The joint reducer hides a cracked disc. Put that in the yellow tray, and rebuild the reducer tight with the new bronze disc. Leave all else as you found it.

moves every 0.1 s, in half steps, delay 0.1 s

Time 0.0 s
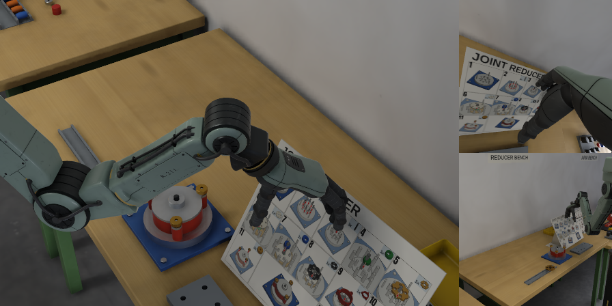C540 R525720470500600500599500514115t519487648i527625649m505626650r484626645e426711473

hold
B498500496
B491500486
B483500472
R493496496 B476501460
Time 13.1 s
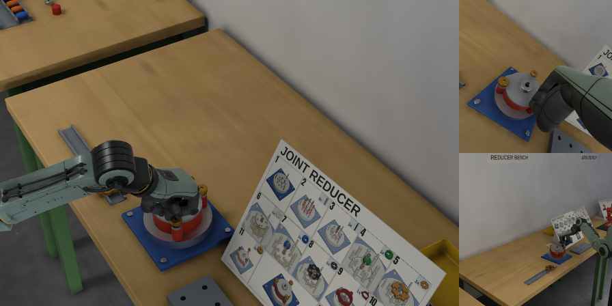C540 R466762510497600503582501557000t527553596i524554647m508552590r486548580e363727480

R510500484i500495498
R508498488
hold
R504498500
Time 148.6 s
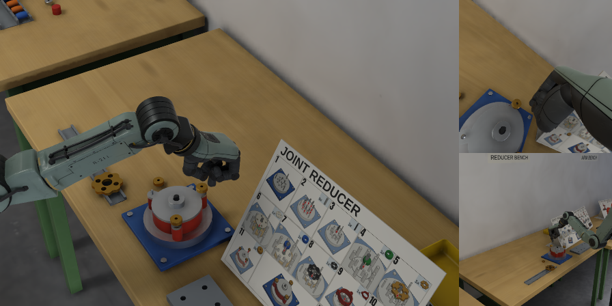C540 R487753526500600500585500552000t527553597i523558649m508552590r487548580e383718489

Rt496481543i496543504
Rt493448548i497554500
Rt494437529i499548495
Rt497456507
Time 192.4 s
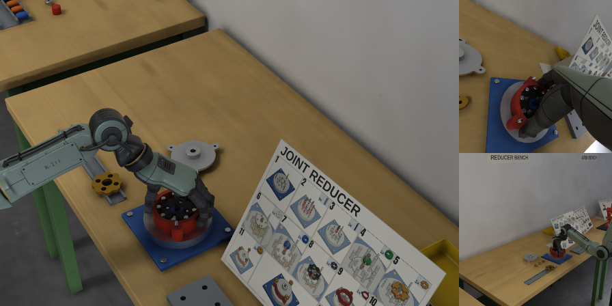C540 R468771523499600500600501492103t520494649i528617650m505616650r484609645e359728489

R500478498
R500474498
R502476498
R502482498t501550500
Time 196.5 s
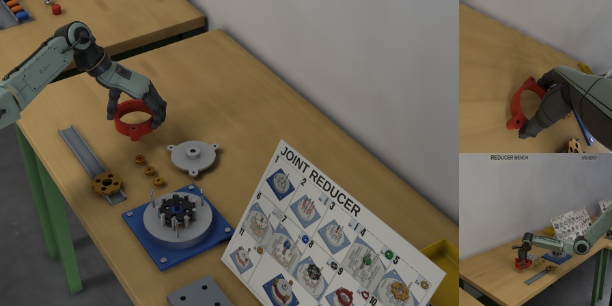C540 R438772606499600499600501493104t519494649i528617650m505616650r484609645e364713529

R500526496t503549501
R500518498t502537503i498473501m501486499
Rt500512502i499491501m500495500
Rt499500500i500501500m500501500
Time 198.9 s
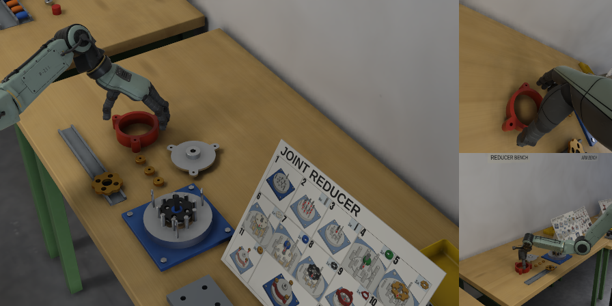C540 R438770605500600500600500493115t520483645i527629647m505630648r484630643e364713529

hold
hold
hold
Ri499499500m500492500r500498500
Rt500502501i497498501m500461494r500474502
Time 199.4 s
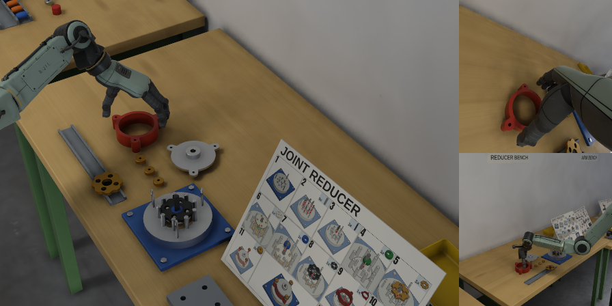C540 R438768605500600500600500493115t520483645i527629647m505629648r484630643e364713529

Rt500503502i495497501m501435471r501436485
Rt500504502i494497501m502440453r502428454
Rm503467453r502453440
Rm501489477r502484457
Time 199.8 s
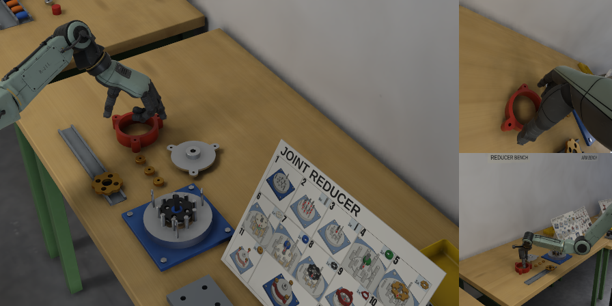C540 R438768605500600500600500493087t520486647i521626648m507558609r485554611e364713529

Rm501497492r501498482
Rm500499495r501500494
Rm500500495
hold
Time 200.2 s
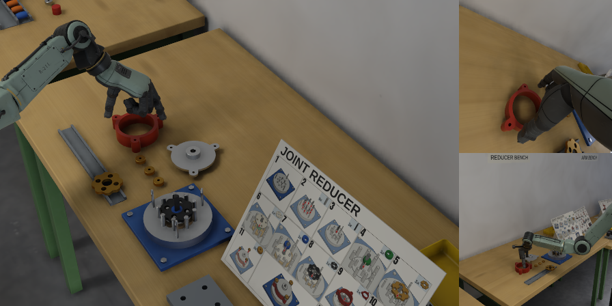C540 R438768605500600500600500493083t520487647i520626648m508552592r487548581e364713529

hold
hold
R500488500t500507501i500492502
R500474500t500511501i500488502
R500454496500498500500t500513501i500487501
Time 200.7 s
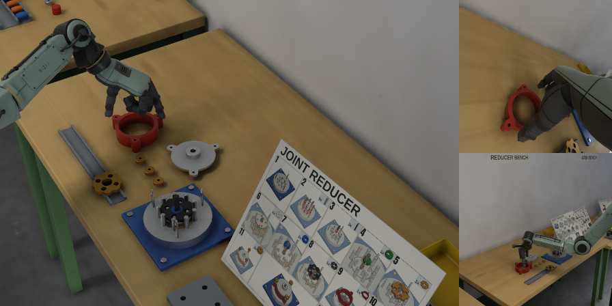C540 R438766605500600500600500493076t520491648i520620649m508552590r487548580e364713529

R505438488500496500500t500511500i500489500
R512442469498486500500t500510500i500490500
R517456449498476500500t500509499i500490497
R528476425500466502500t500509496i500490491
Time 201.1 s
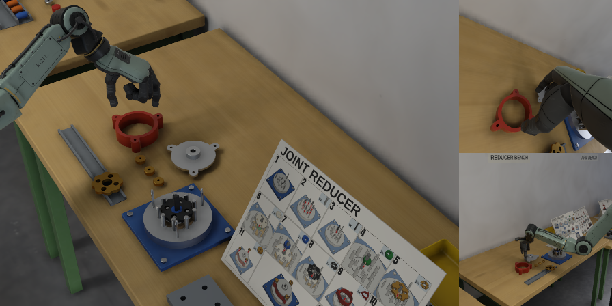C540 R439755601500600500600500501053t520506648i520605650m508552590r487548580e364715526

R535494406500458502500i500496495
R537500396500452500500t500505493i500498494
R537500396500452500500i500499497
R537500400500454500500t500502495
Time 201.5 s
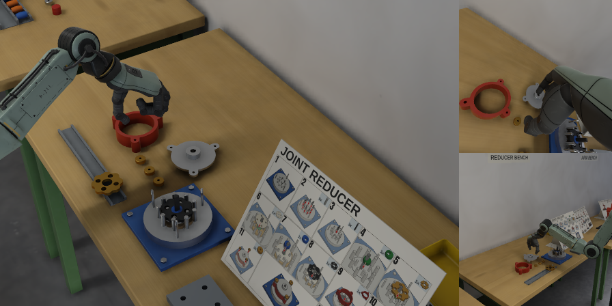C540 R447752580500600500594500534040t520515642i520596642m508552590r487548580e363722510

R537502402500454500500t498501498
R535502402500454500500t500500499
R535500402500454500500
R535500400500454500500
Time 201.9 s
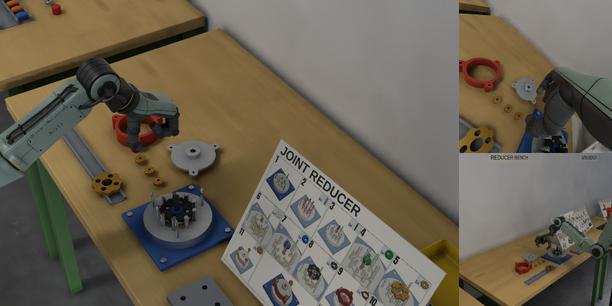C540 R455753558500600500576500565038t520517639i520596640m508552590r487548580e364725496

R537500398500454502500
R537500402498454502500
R535500408498458500500
R528502421500464500500
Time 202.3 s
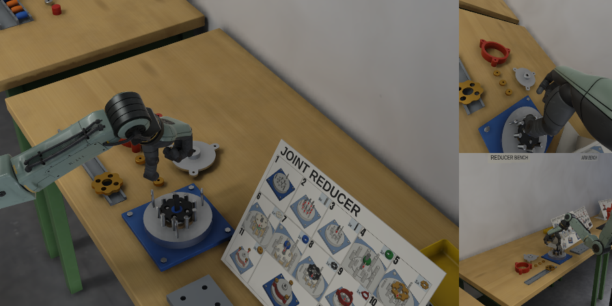C540 R463752536500600500549500587038t520517639i520596640m508552590r487548580e372724489

R521506443500472502500
R514520465498482502500
R507540482
R502548496498498500500
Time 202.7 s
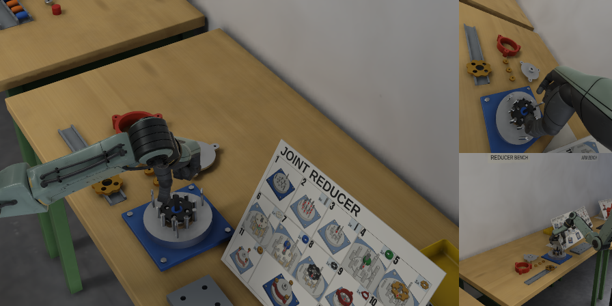C540 R467756524500600500532500595039t520517639i520596640m508552590r487548580e380721484

R500540500
R498524500
hold
hold
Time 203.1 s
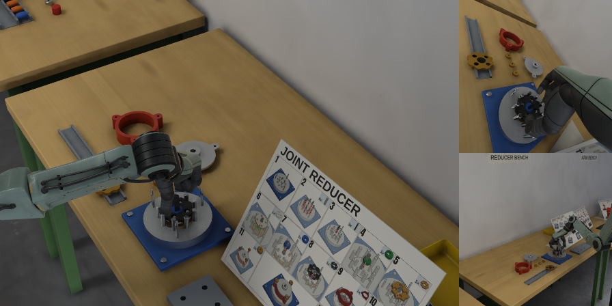C540 R467763524500600499532501595039t520517639i520596640m508552590r487548580e378721484

R500500500
hold
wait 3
R500508500
R500518500
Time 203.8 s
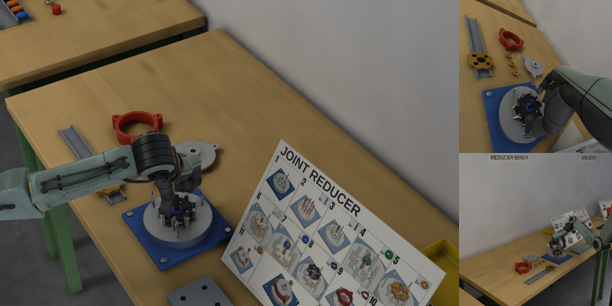C540 R467763524500600499532501595039t520517639i520596640m508552590r487548580e378721484

R500524500
R500526500
R500524500
R500520500t499500500
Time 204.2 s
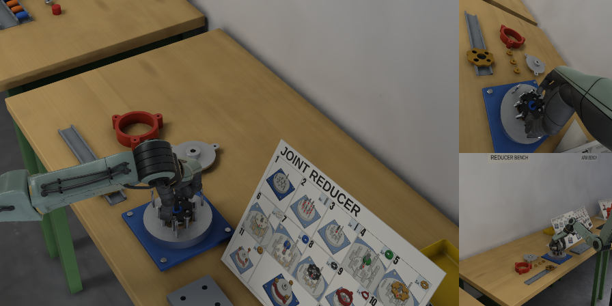C540 R467768524500600499532501595038t520517639i520596640m508552590r487548580e378722484

hold
hold
Rt499503496i500498498
Rt500510499i501491499m500500498r500500498
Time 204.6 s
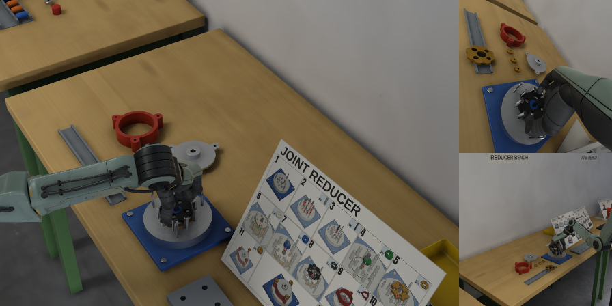C540 R467770524500600500532500595039t521516639i520596640m508553590r487548580e378722484

Rt500518497i502482496m500500496r500500496
Rt501523496i503478495
R498506498t501522495i503479494m501500496r500500496
Ri503480495m501500496r500500497
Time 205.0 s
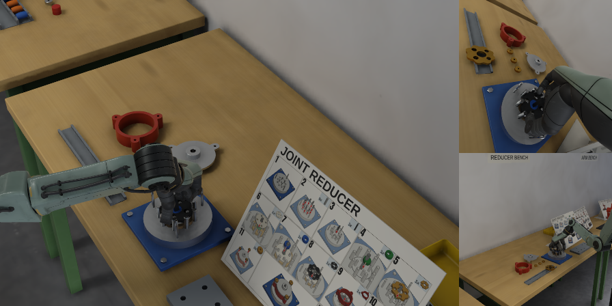C540 R467770524500600499532501595037t521517638i520594639m507553587r487548577e378722484

Rt501521495r500500497
Rm500500496r500500497
hold
Rm500500497r500501497
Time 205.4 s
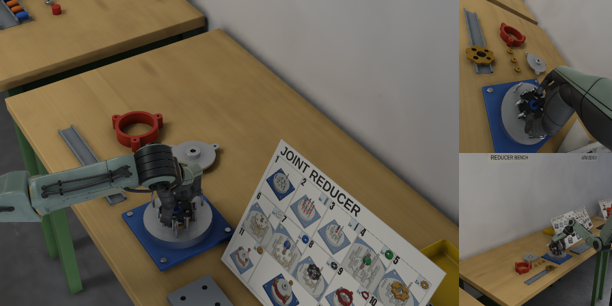C540 R467770524500600499532501595038t521517638i520594639m508554583r487549573e378722484

Rm500500497r499501497
R498504498
R498498498m500500497r500501498
R498490500
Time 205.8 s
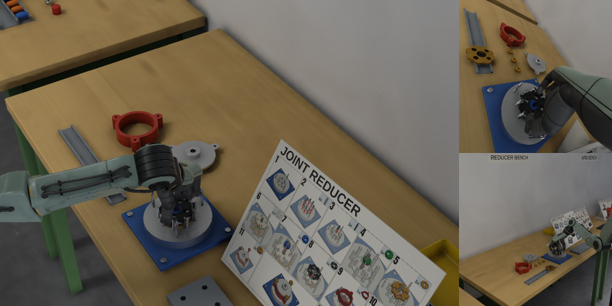C540 R467770524500600499532501595038t521518638i520595639m508555579r486550569e378722484

R500480500m500499498r500502499
R500470500
R500464500
R500460500
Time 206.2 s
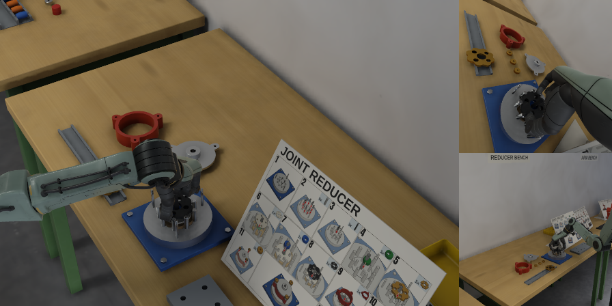C540 R467767524500600499532501595038t520518638i520595639m508554576r486552568e378722484

R500454500
R500456500
R500466500
R500480500
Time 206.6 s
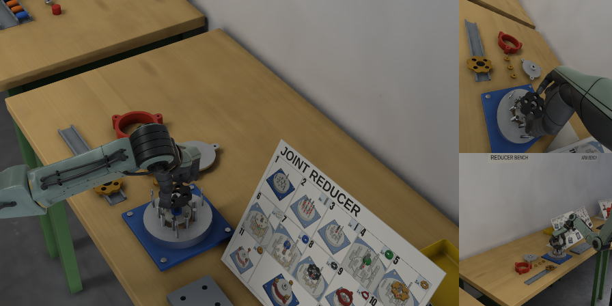C540 R467757524500600499532501595037t520518638i520595639m508554576r486552567e379721484

hold
R502498500
hold
hold
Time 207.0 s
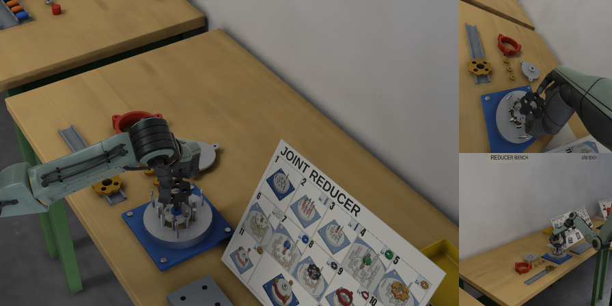C540 R467755524500600499532501595037t520518638i520595639m508554576r486552567e380720484

R492498508
R481498517
R466498534
R451496552
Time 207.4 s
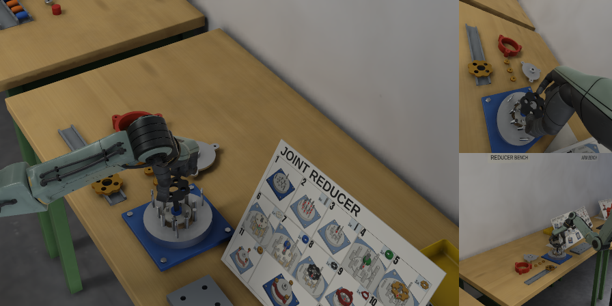C540 R465755526500600499532501595037t520518638i520595639m508554576r486552567e379721485

R434496569
R422496582
R413496590
R411496592502502500500
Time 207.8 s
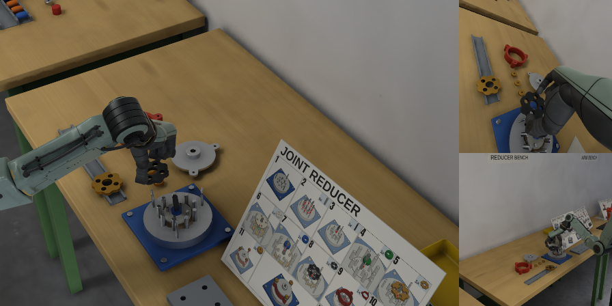C540 R452754541500600499532501595037t520518638i520595639m508554576r486552567e368725488

R411494594
R409494594
R411496594
R411496592
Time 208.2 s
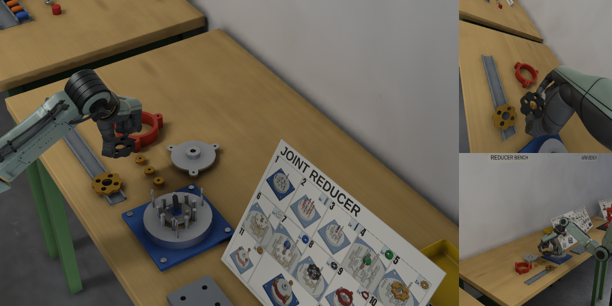C540 R432753562501600499533500594037t520518638i520595639m508554576r486552567e357728492

R411496592
R413498590
R424506580
R437518567500502500500
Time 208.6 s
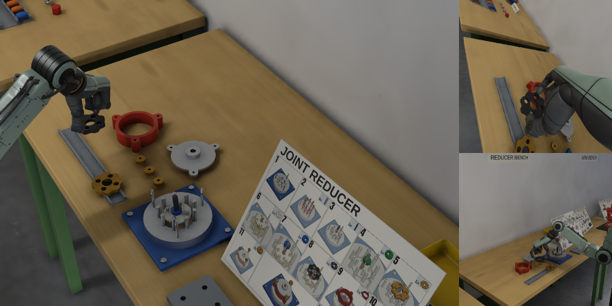C540 R412753582500600499533501594037t520518638i520595639m508554576r486552567e351728495

R456542548
R475564529
R489578511t503521495m500500499
R498578500
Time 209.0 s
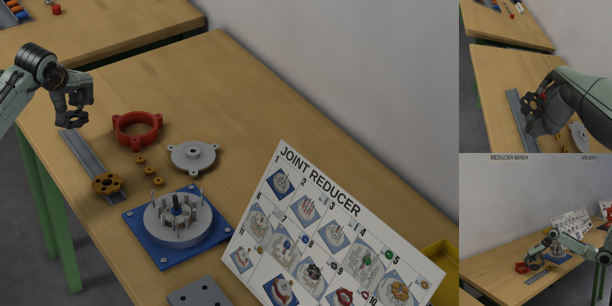C540 R401762594501600498534501594037t520518638i520595639m508554576r486552567e348729497

R500566496
R502548496502500500500
R502532498
R502520498t502516497i502484497
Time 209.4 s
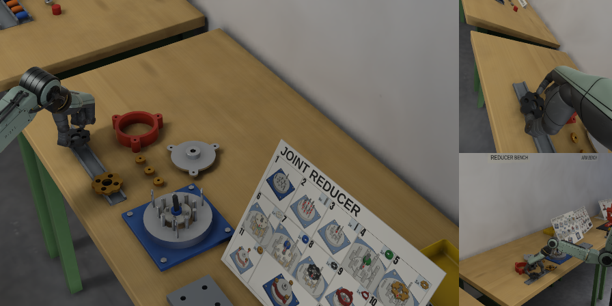C540 R400776594500600499533501594037t521518638i520595639m508554575r486552568e346729495

R502510498t500506499i500495499
R500502498t500500501i500500501
Rt500499502i500501502
Rt500498503i500501503
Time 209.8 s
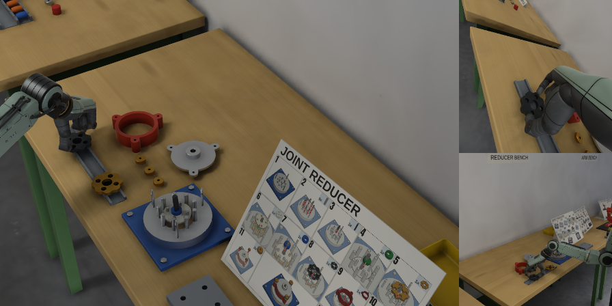C540 R401779594500600500533500594038t521518639i520595640m508554575r486552568e346729494

Rt500498503i500502503
hold
Ri500503502
hold
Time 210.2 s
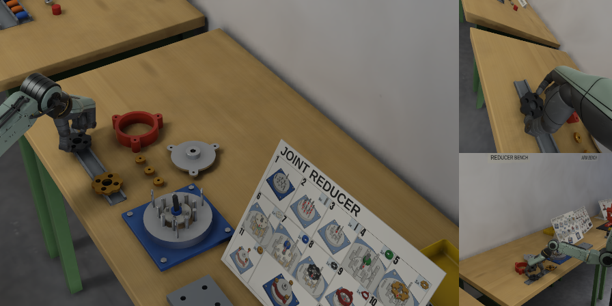C540 R401778594501600500534500594040t521516642i520594642m508554575r486552568e345729494

Ri500504502
Ri500504501
hold
R500502500t499500500
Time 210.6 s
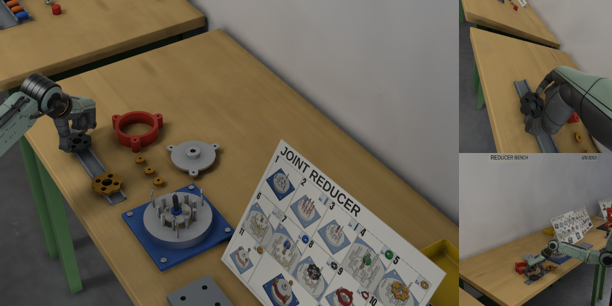C540 R401779594501600500534500594042t521515642i520599644m508554575r486552568e345729494

R500490500i500499500
R500476498
R502450498i500498500m500499502r500499502
R506428494t500501497i500498497m500499514r500497512
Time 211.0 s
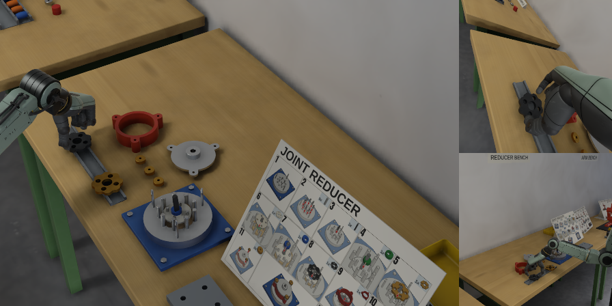C540 R401775594500600499534500594042t520516642i520599644m508554575r486552568e346729494

R521414481500502500500t501504492i501495492m500499514
R536412464500504500500t499505499i500494499m500500508r500499507
R557430441500508502500t500500499i500500499m500500503r500500502
R576454422498510502500t500502499i500498499m500500501
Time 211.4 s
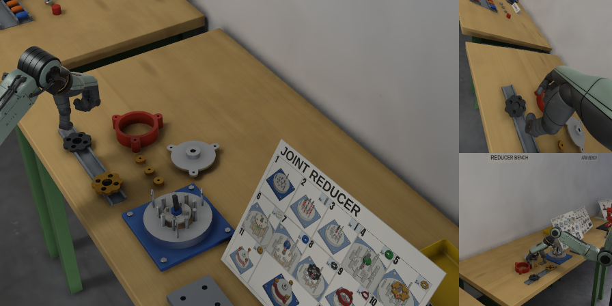C540 R407757588501600500536499593034t520520638i520593640m508552589r486549579e348729495

R589478410498512500500t501510496i502490495m500500498r500500498
R593494405498512500500t500500497i500500497m499500500r500500501
R593500403498514500500t500503499i500497499m500500499r500500499
R593500403498514500500t500494499i499506500m500500501r500500502
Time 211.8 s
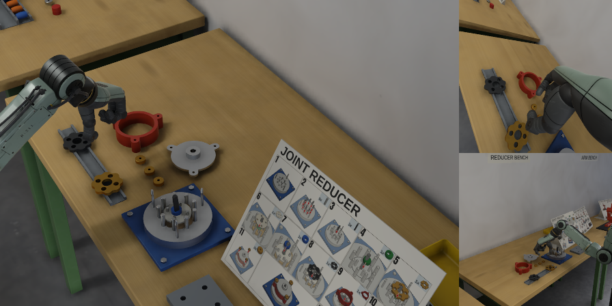C540 R426752568500600500544500590028t521523635i521589636m508552589r486549579e352729492

R593500403498512500500m500500501r500500501
R595500403500512500500
R595500403498514500500
R591500402498514498500
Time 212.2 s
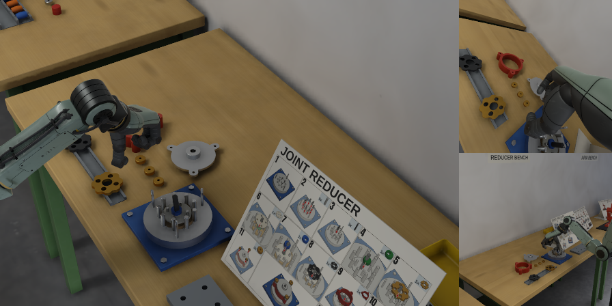C540 R447753546499600501553500585034t521519634i521593636m508552590r486549580e359728489

R585500410498512498500
R576500420498510500500
R561504437498508500500
R542512456498508498500
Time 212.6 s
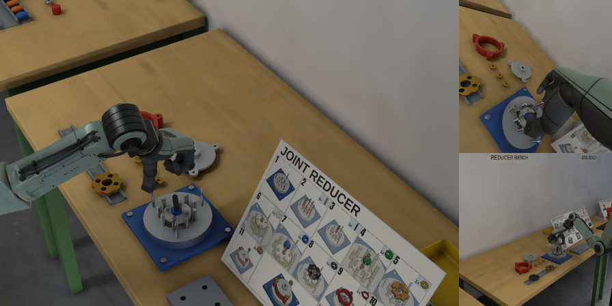C540 R465753527499600500560500580035t521519634i521593636m508552590r486549580e370725486

R523530477
R508546492
R500544500
R498532500
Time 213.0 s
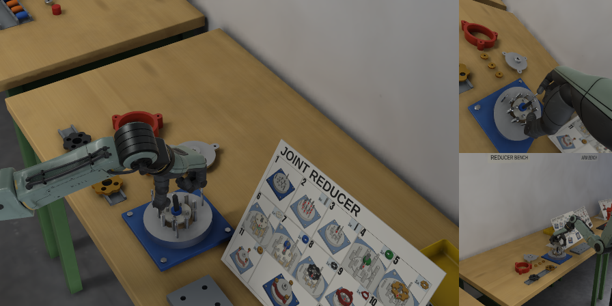C540 R469760522499600500562501578035t521519634i521593636m508552590r486549580e372724484

R498516500
R500504500
hold
hold
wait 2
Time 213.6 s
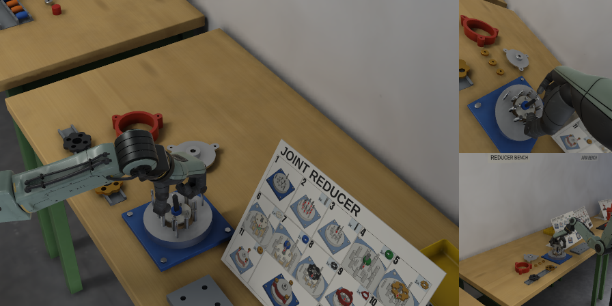C540 R469763522500600500562500578035t521519634i521593636m508552590r486549580e371724484

hold
R500508502
R500516502
R500526502
R500534500
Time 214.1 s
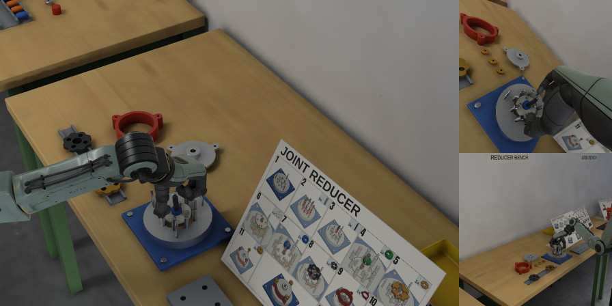C540 R469766523500600499562500578035t521519634i521593636m508552590r486549580e371724484

R500532500
R498526500t499500500
R498522500
R498518500
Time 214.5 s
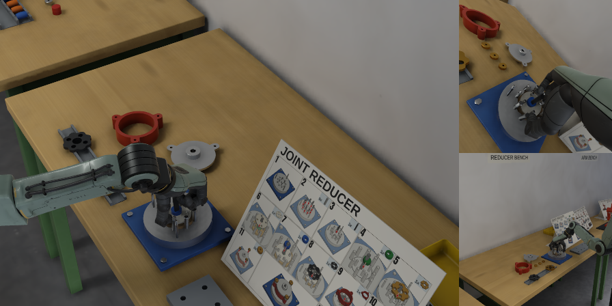C540 R469773523500600499562501578034t519519634i521593636m508552590r486549580e370725484

Rt501500500
R498506500
Rt502502497i501499497
Rt502505495i501496495
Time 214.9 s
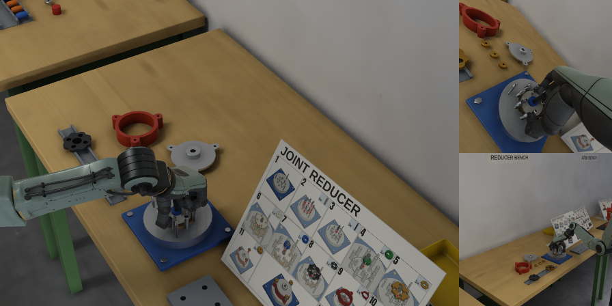C540 R469774523500600500562500578034t520519634i521593636m508552590r486549580e370725484

Rt502504496i501497497
Rt501502501i500499501m500500499r500500499
Rt500504502i500496502m500500496r500500496
Ri501495501
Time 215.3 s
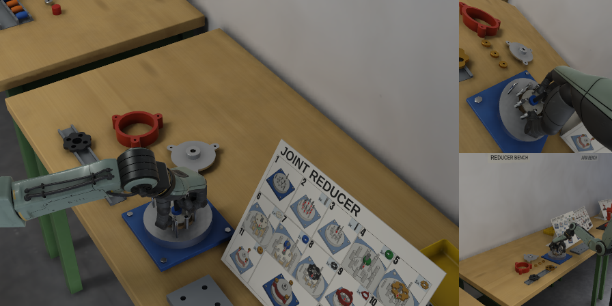C540 R469774522501600500562500578031t520521632i521591633m508552589r486549579e369725484

Rt501506498i501495498m500500496r500500496
Ri501495498m500500496r500500497
R498500502r500500497
R498492502m501500496r500501497
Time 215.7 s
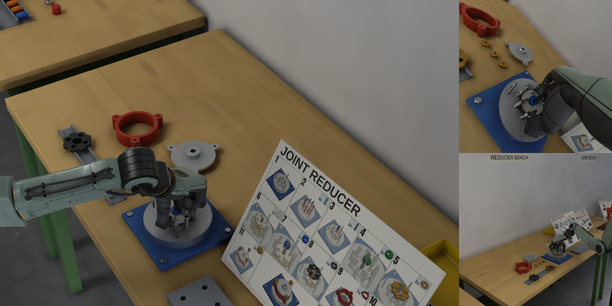C540 R469774523500600500562500578031t520521632i521591633m508553583r486549574e370725484

R498482502
R498474502m500500496r500501497
R500466502
R500462502m500500497r500501497
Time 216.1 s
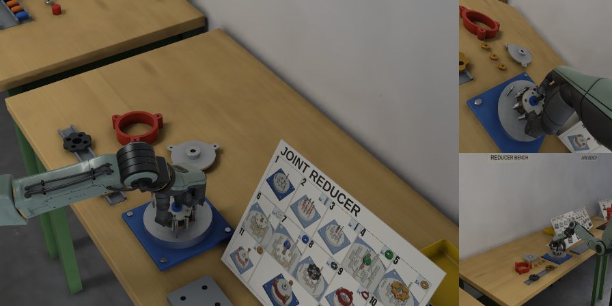C540 R469770523500600500562500578031t520521632i521591634m508553579r486550570e370725484

R500454500
R500450500m500501498r500501498
R502458500
R500474500
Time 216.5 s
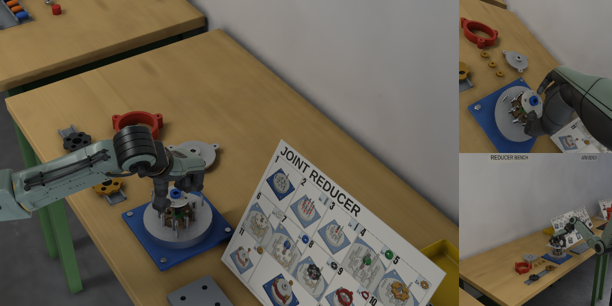C540 R469760523501600500562500578032t521521632i521591633m508553576r486551568e371724484

R500488500
hold
hold
hold
R498488500
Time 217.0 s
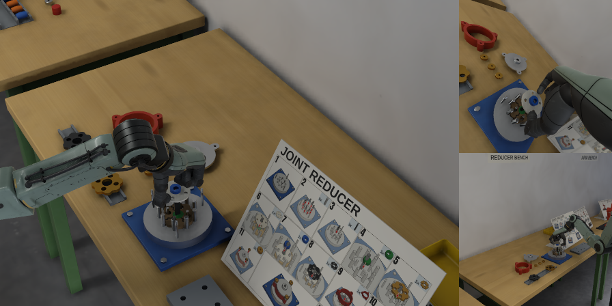C540 R469758523500600500562500578032t521521632i521591633m508554576r486551567e372724484

R494478504
R481476517
R464480532
R443488553
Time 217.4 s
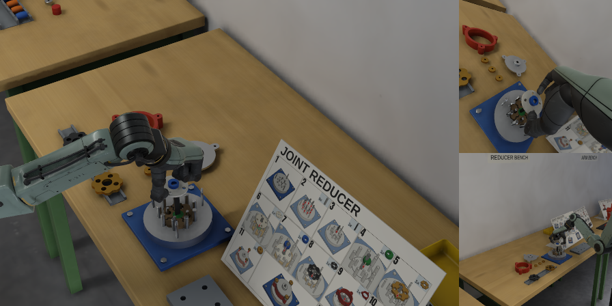C540 R467754524500600500562500578032t521521632i521591633m508554576r486551567e372724485

R426496570
R412500580
R406500585
R403500587
